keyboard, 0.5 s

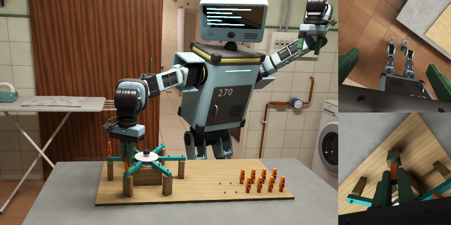R -127 427 915, 0 100 1, -92 0 39, 11. L 639 72 1355, 0 100 0, -88 0 -48, 110. Base. Camera 1445, 1 27 96, 100 -4 0

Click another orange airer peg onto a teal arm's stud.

R> f2 z16
